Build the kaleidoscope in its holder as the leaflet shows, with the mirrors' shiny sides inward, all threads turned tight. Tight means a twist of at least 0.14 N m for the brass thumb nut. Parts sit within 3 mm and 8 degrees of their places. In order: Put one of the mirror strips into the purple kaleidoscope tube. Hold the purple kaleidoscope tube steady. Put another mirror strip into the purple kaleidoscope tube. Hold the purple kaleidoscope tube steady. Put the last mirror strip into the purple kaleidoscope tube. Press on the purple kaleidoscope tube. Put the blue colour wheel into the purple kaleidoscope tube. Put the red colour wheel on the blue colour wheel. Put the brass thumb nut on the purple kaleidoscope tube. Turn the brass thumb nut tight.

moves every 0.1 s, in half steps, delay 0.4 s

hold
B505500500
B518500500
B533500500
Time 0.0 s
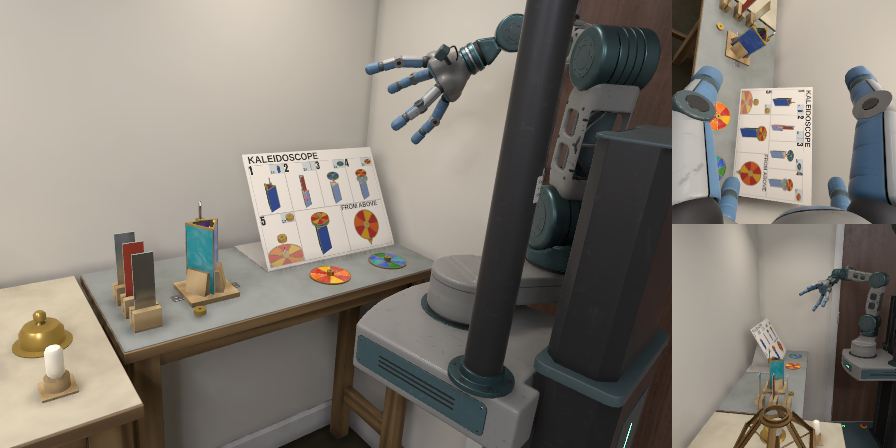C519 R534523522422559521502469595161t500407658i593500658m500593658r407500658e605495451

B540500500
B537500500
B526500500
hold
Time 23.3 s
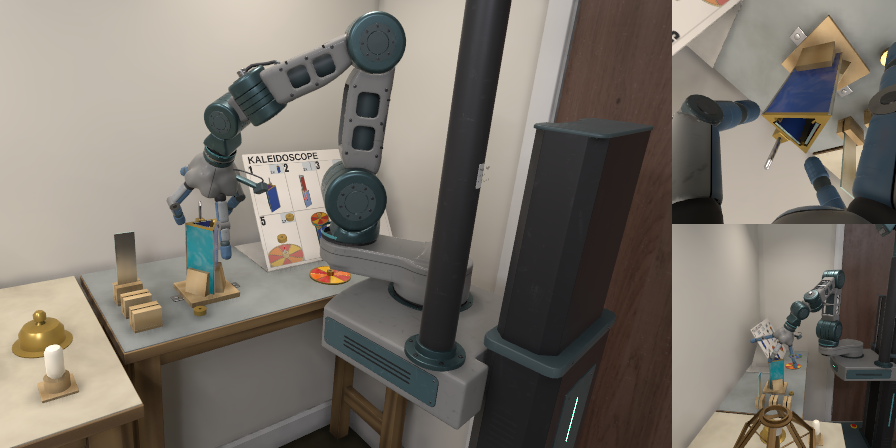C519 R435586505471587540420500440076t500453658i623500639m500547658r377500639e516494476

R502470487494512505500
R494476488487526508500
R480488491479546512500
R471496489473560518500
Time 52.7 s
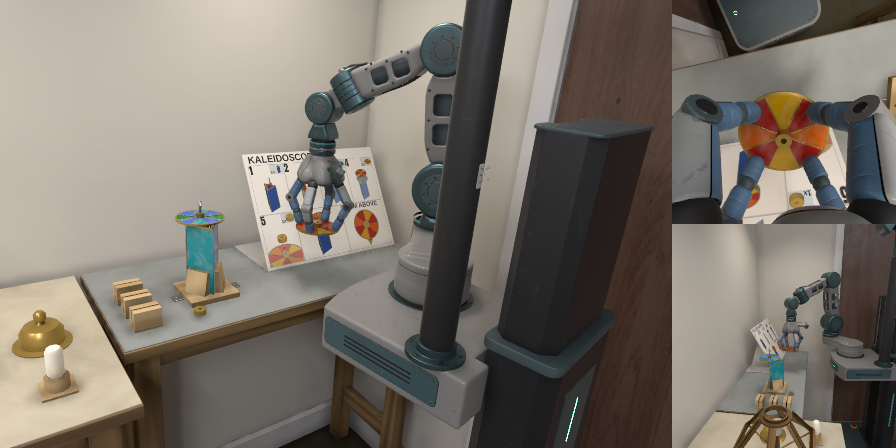C519 R496593531500600500406500535072t500454657i545500657m500545657r454500657e554495504

R405464465500492500500
R405466465500492500500
R405466465500490500500
R406464466499490502500
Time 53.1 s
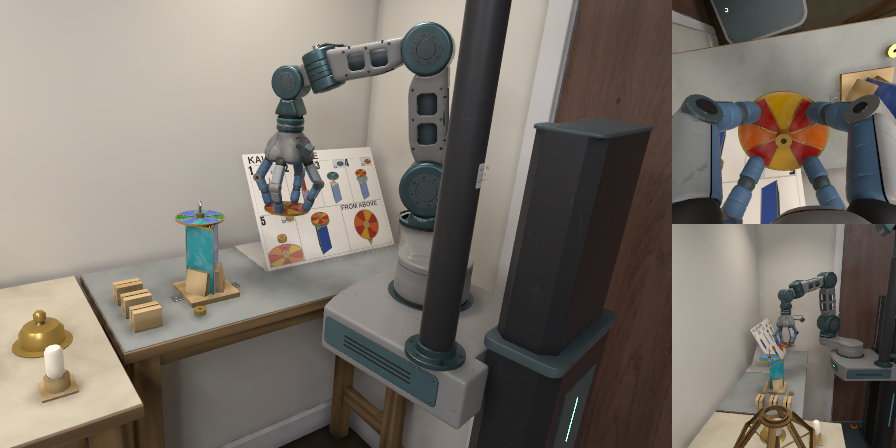C519 R478581525500600500404500529072t500454657i545500657m500545657r454500657e544495505

R406466466499492502500
R408468467500492500500
R414472469502492501500
R437492475502494501500
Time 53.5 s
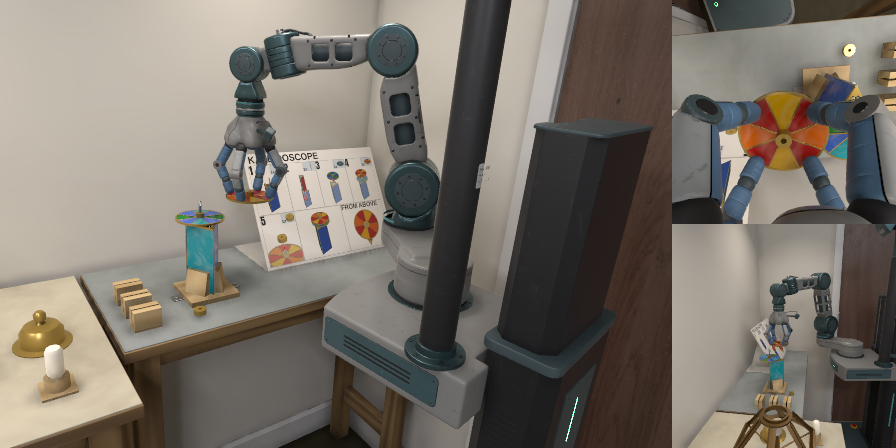C519 R455572516501600500402501522072t500454657i545500657m500545657r454500657e528497505

R460516484
R480530493499498502500
R494530498
R502518501
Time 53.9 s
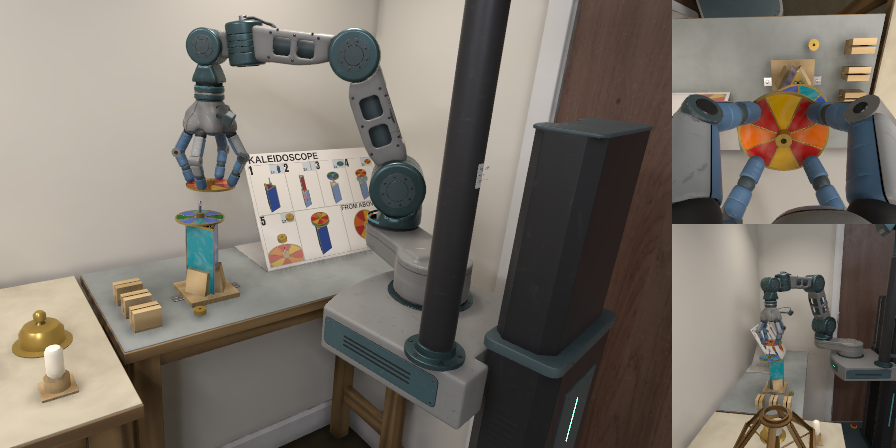C519 R436566509500600500401500516072t500454657i545500657m500545657r454500657e510500503

hold
hold
hold
R500508500
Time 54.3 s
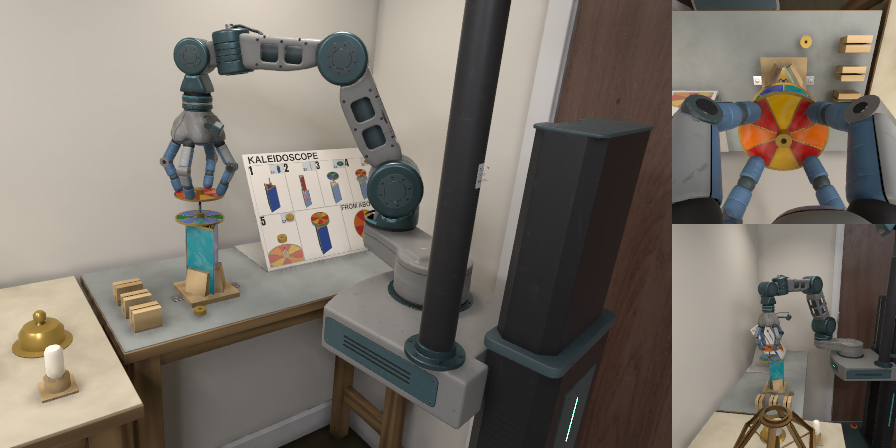C519 R433571508500600500401501515072t500454657i545500657m500545657r454500657e504502502

R500514500
R500518500
R500516500
R499516502
R498514503
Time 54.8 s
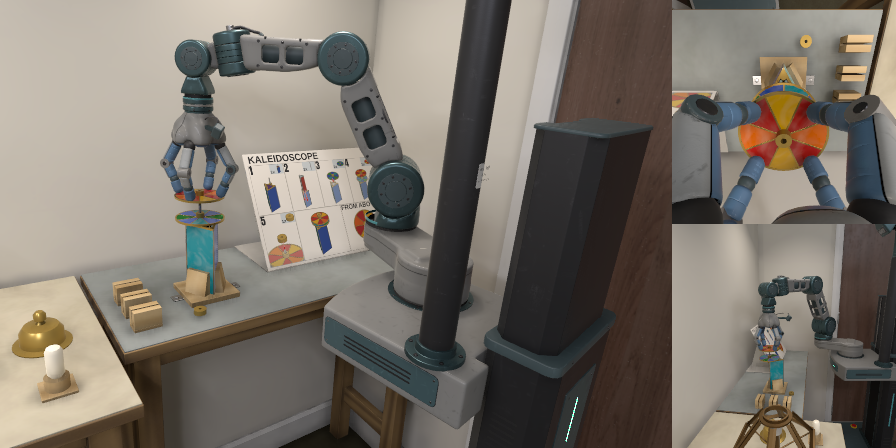C519 R433572508500600500401500515072t500454657i545500657m500545657r454500657e504502502

R500508500
R503502495
R504502498
R502504504
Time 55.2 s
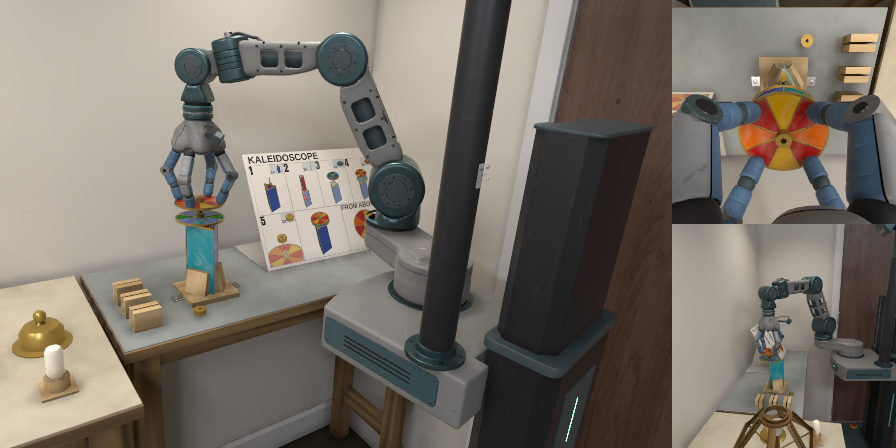C519 R433576508500600500401500515072t500454657i545500657m500545657r454500657e504502502

R500504503
R500504500
R498504499
hold
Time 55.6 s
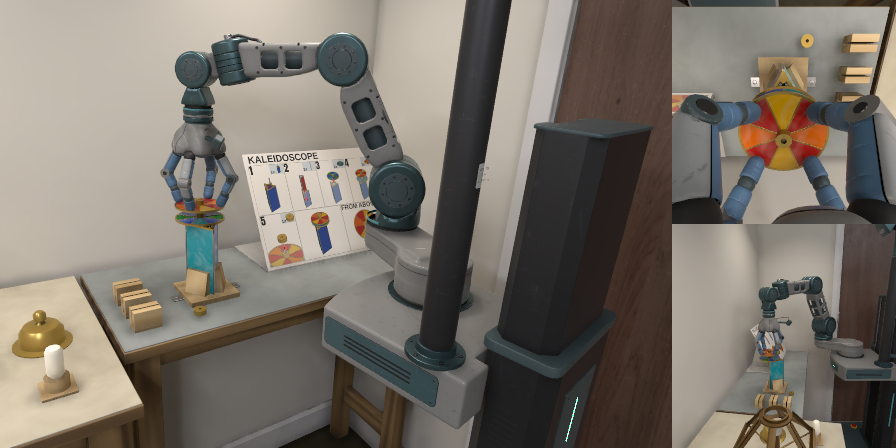C519 R433577508500600500401500515072t500454657i545500657m500545657r454500657e504502502

hold
hold
R500508500500542500500e503504502
R500516500500578500500e498506503
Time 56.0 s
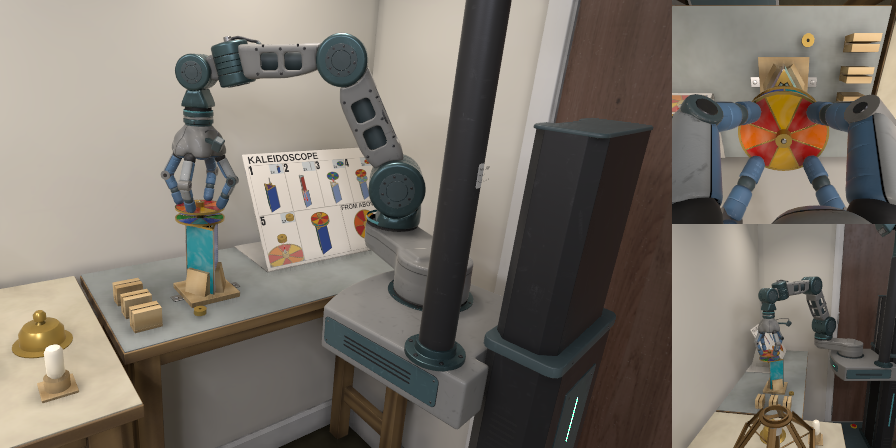C519 R433578508500600500401500515072t500454657i545500657m500545657r454500657e504502502

R501512498500560500500
R501504498500522500500
hold
R500500500
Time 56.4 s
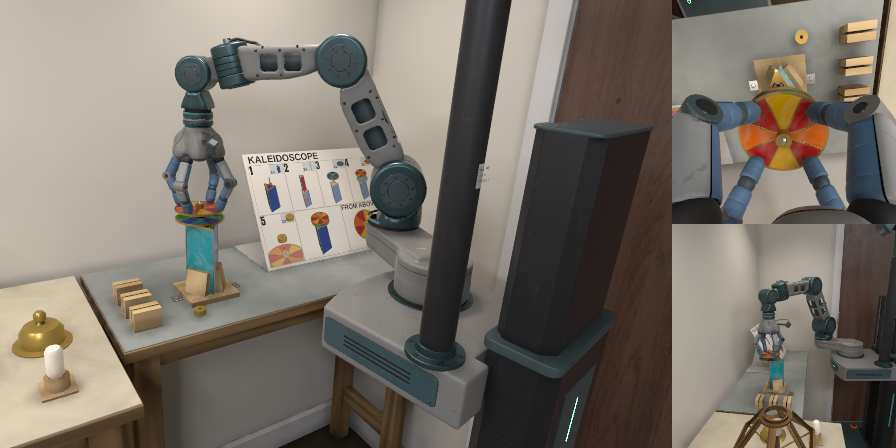C519 R433579508500600500403500526072t500454657i545500657m500545657r454500657e504503503

R500500500500500500500
Rt500509498i485500496m500485496r515500496
Rt500499500i498500499m500498499r502500499
Rt500493500i507500500m500507500r493500500
Rt500492501i509500501m500509501r492500501
Ri509500501m500510501r491500501
Ri504500500m500505500r496500500
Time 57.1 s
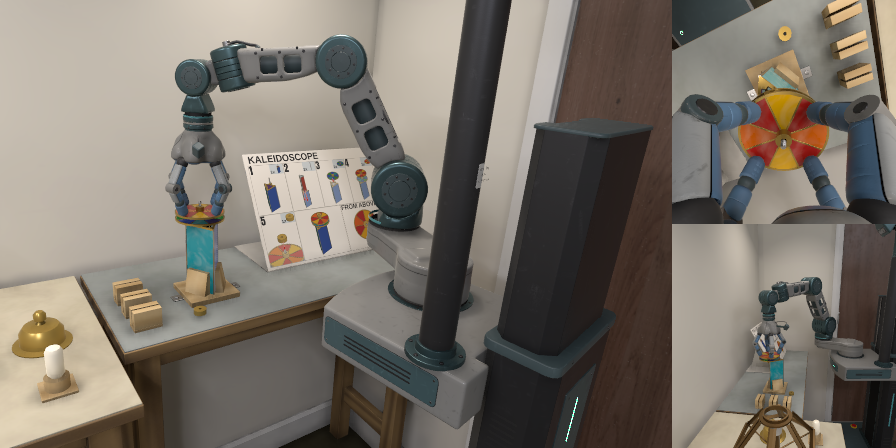C519 R433581508500600500414500551072t500454657i545500657m500545657r454500657e504503503

Ri501500500m500501500
R500496500
R500482500
R500464500
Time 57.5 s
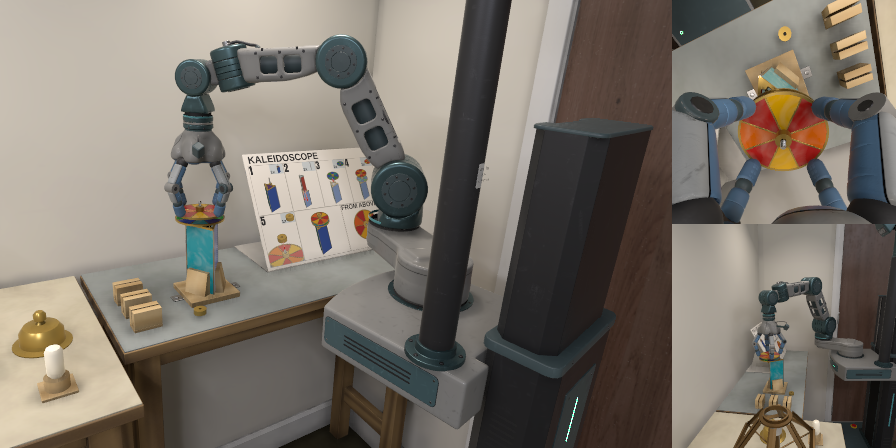C519 R433581508500600500414500551088t500446658i553500658m500553658r447500658e503503503

R501442496500494500500
R502428490500486500500
R504444473500468500500
R506472460500450500500
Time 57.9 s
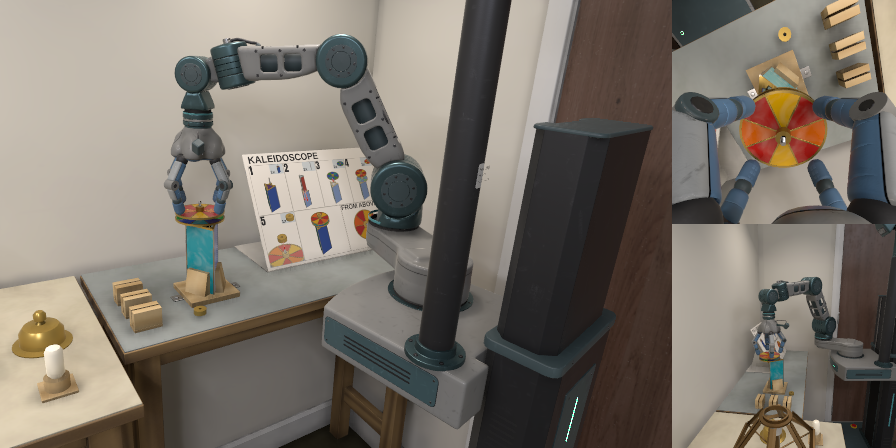C519 R433578508500600500414500551089t500446658i554500657m500554658r447500657e504503502

R508496450501438498500
R509508445501432498500
R507514444500430500500
R509520445500432500500
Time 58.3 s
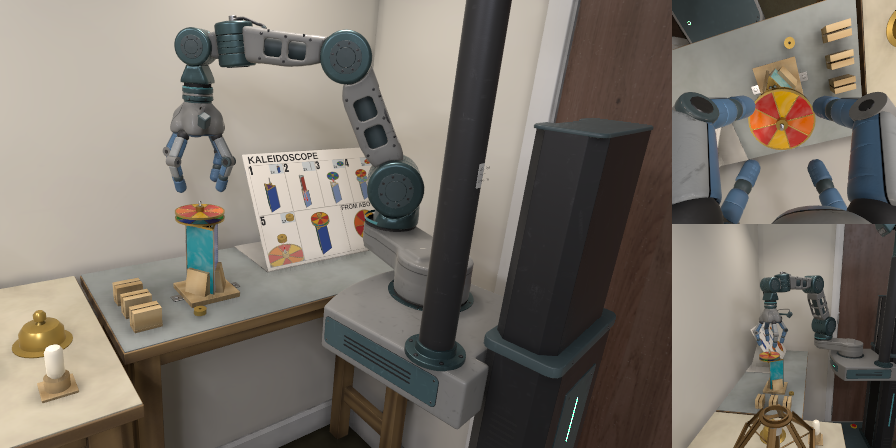C519 R433566504499600500407500536089t500446658i554500657m500553658r447500657e505501501

R508528447500432500500
R508536447500434500500
R507548451500438500500
R508562454500442500500
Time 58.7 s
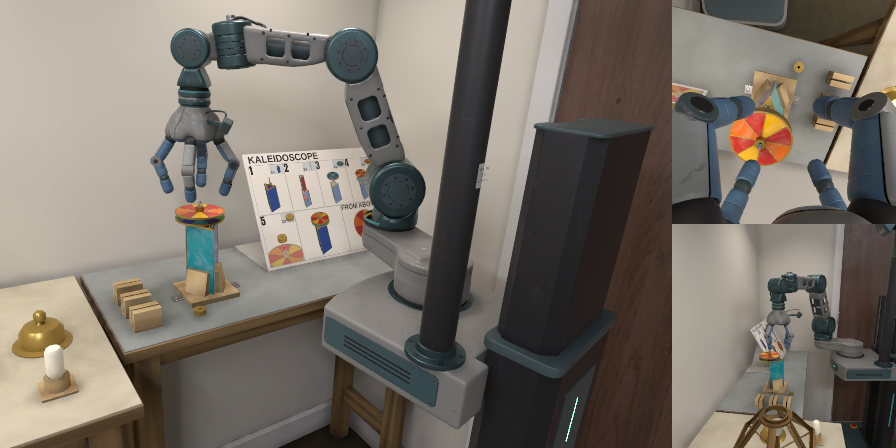C519 R435567494500600500400500492089t500446658i554500657m500553658r447500657e507500498

R507576459498450499500
R507588466498456499500
R506598475500466500500
R504604481499474502500e475526490
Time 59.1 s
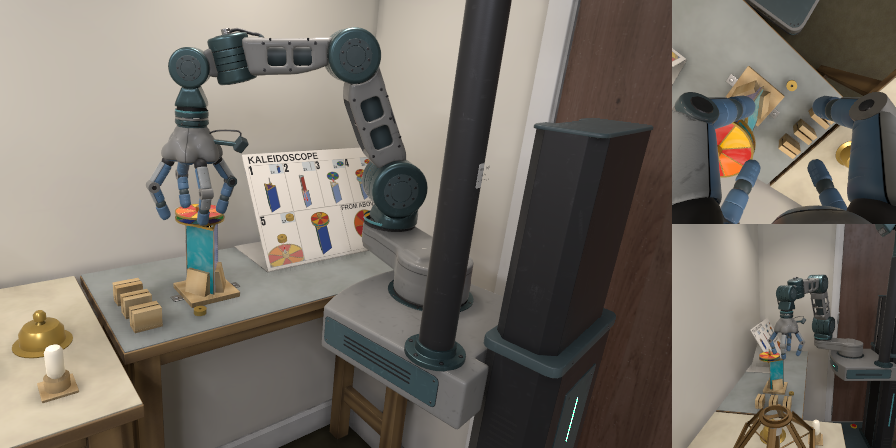C519 R437577482500600500419500442089t500446658i554500657m500553658r447500657e507500494

R502608487499484502500e468534490
R503604492499490502500
R501582496
R500554500
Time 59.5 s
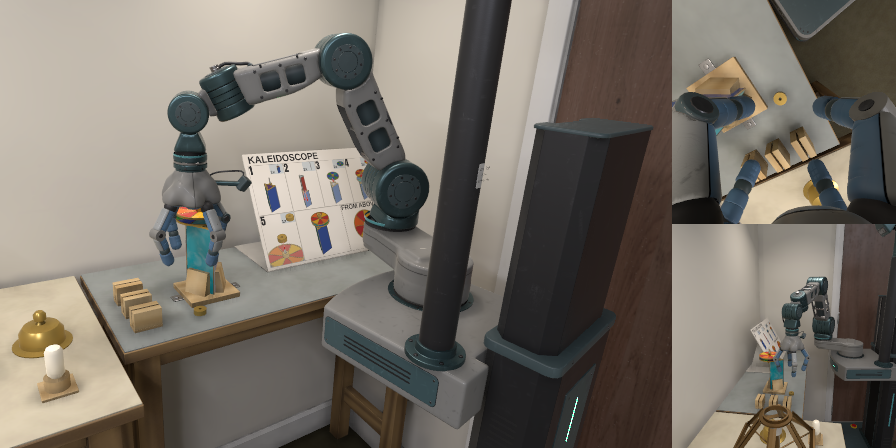C519 R438597475501600500440501420089t500446658i554500657m500553658r447500657e503503491

R500526503
hold
hold
hold
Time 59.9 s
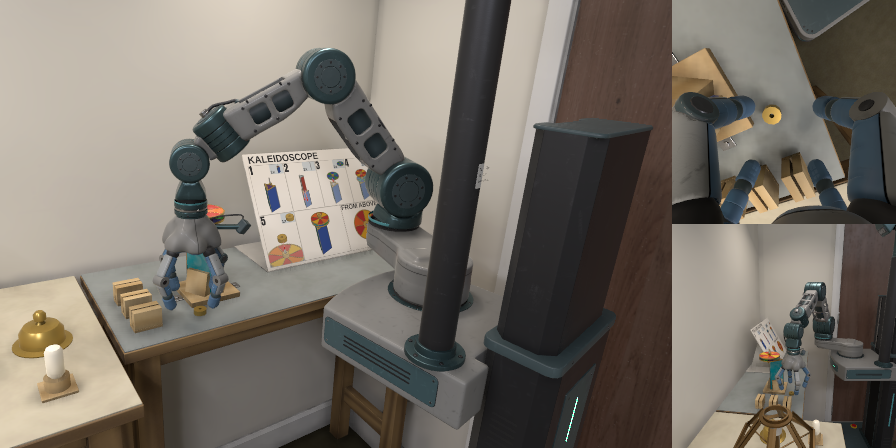C519 R438616473500600500446500416089t500446658i554500657m500553658r447500657e496509489

R500514503t500511500i490500500m500490500r510500500
R499530504t500504499i493500499m500493499r506500499
R499536504t500504500i496500500m500496500r504500500
R499530502t500504500i495500500m500495500r504500500
R495518494
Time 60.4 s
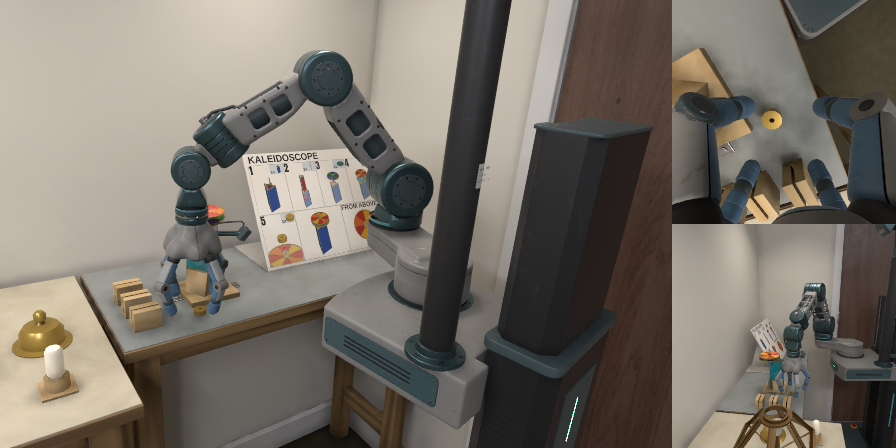C519 R438618473500600500445500416089t500446658i554500657m500553658r447500657e495511489

R492506487r504500500
R488500482t500506499i491500498m500490498r509500499
R487500481t500512497i483500495m500482495r517500496
R488500482t500499500i501500500m500501500r500500501
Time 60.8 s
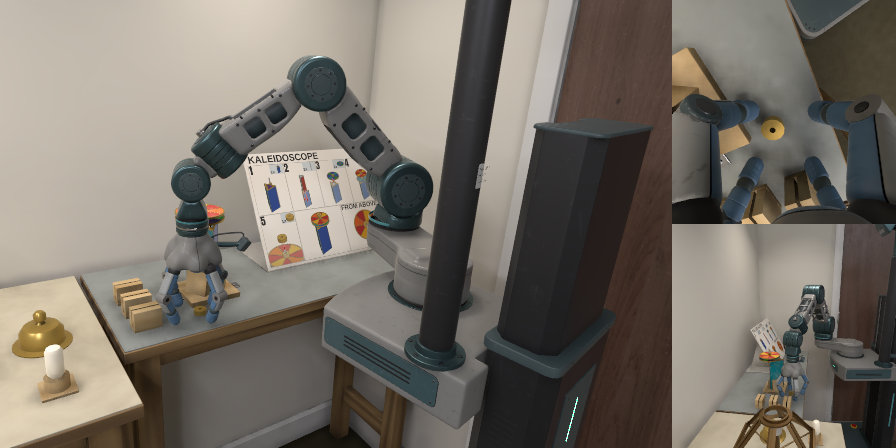C519 R438625474500600500445500416076t500452658i547500657m500547657r453500657e492513488

R492500484t500496501
R494500491i510500503
hold
Rr498500500
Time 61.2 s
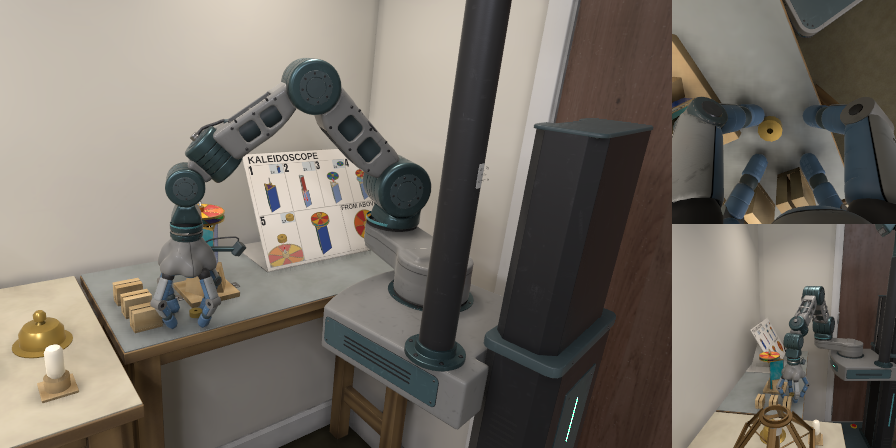C519 R436626471500600500445500416057t500461657i537500656m500537656r462500656e489514486

hold
R502500504t500506500i494500500m500494500r507500500
R510500517500496500500t500512500i488500500m500488500r512500500
R518500530500494500500t500512500i488500500r512500500
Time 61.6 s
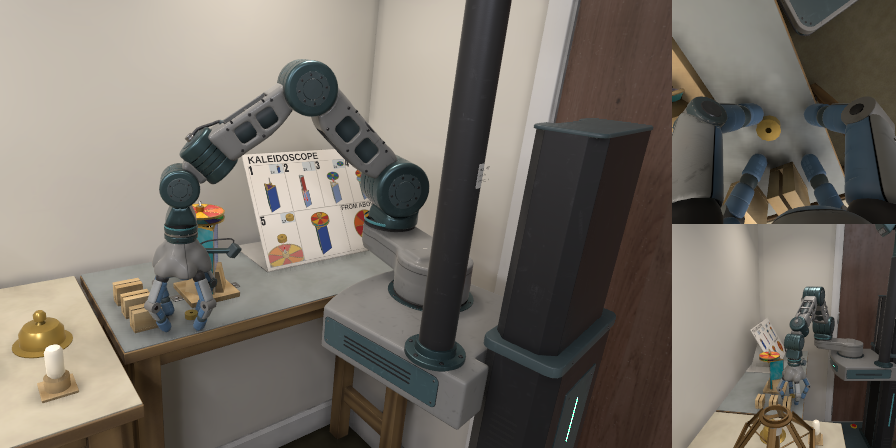C519 R434626469500600500445500416066t500457657i542500657m500542657r458500658e488515485

R513500524500494500500t500512500i488500500m500488500r513500500
Rt500512500i488500500m500488500r513500500
R500502500t500512500i488500500m500488500r513500500
Rt500505500r508500500
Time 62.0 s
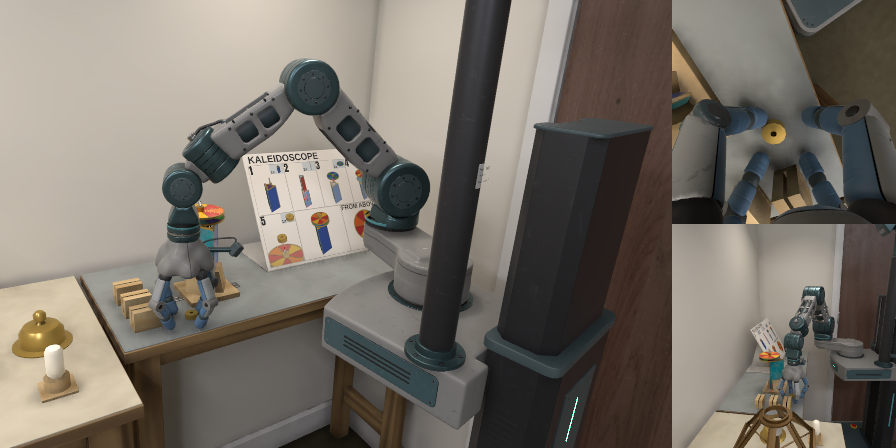C519 R436625471500600500447500415052t500465658i536500658m500536657r465500658e489515486

Rt500506497i491500496m500491496r509500496
Rt500510495i484500492m500485492r516500492
Rt500514493i479500489m500480489r521500488
R500496500i481500490
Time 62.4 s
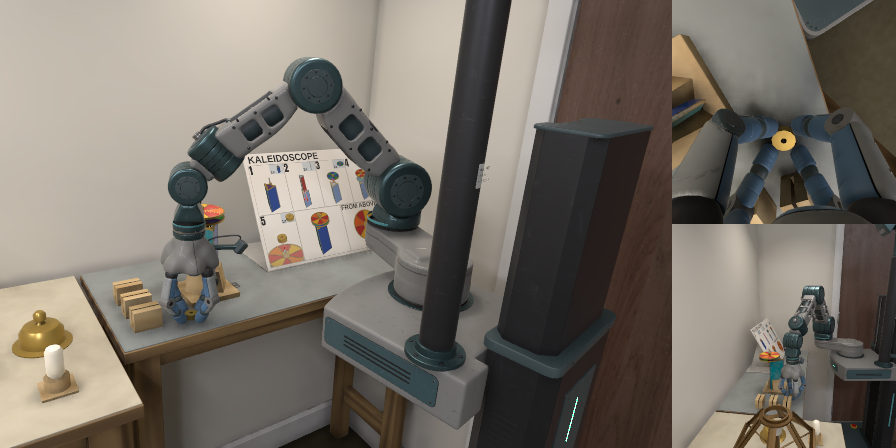C519 R437625473500600500448500414027t500478658i524500658m500524658r477500658e490514488

R500482500
R500462500
R500430500r519500490
R500402500
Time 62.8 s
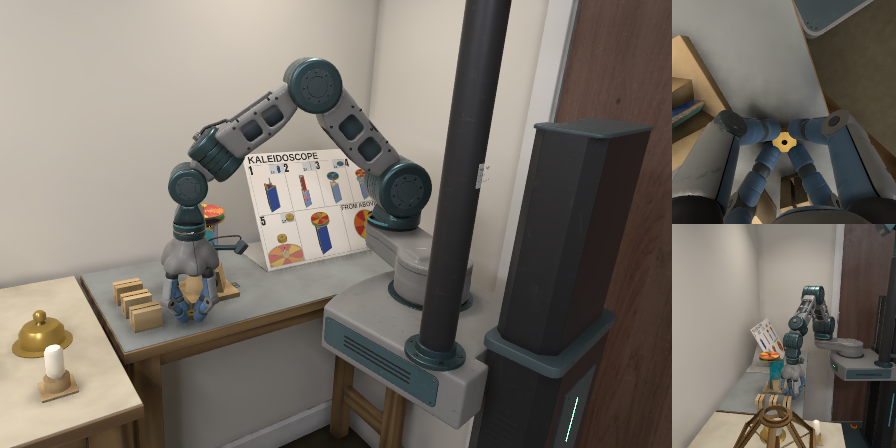C519 R437626473500600500448500414019t500482656i519500656m500519656r482500657e490514488

R500388500
R500386500
R499386502501498498500
R502388504501494498500
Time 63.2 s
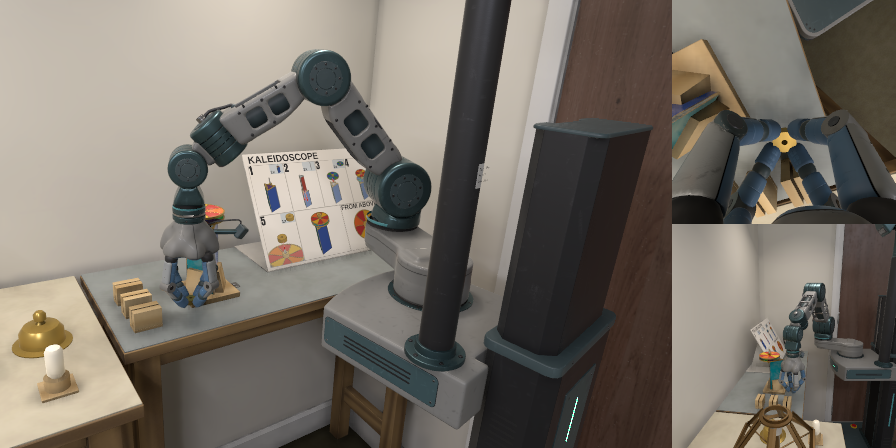C519 R437615473500600500448500414019t500482656i519500656m500519656r482500656e494510488

R509400519501480498500
R516416533501464498500
R521442547501448498500
R524466553500438500500
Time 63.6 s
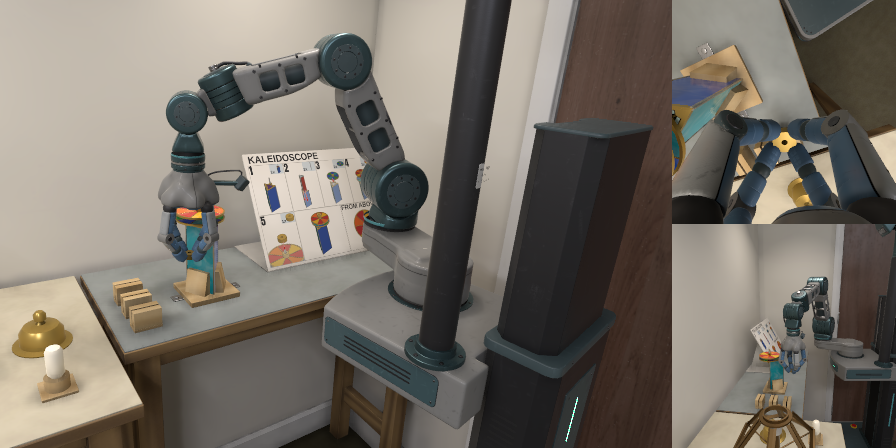C519 R437593473499600500449500414019t500482656i519500656m500519656r482500656e502503491

R524478556500434500500
R520480558501434498500
R507478556501434498500
R492478553500432500500e497510518
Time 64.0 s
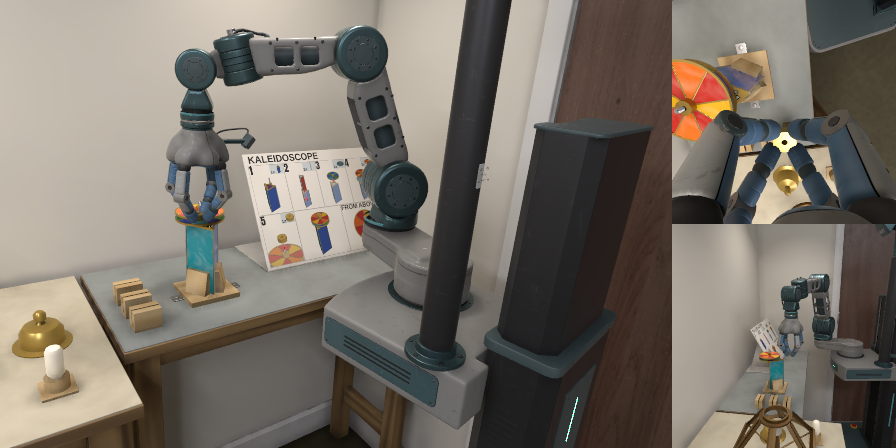C519 R440575481500600500477500403019t500482656i519500656m500519656r482500656e510499494

R478480553500432500500
R467480550500434500500
R461482546500436500500
R462486544502438501500
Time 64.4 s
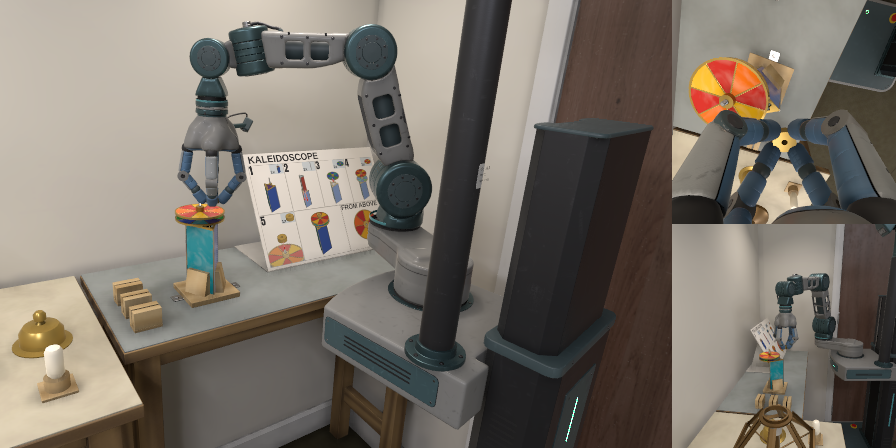C519 R443570493500600500526500403019t500482656i519500656m500519656r482500656e515498498

R472500536502450501500
R480518525502466501500
R489530512500482500500
R497532505
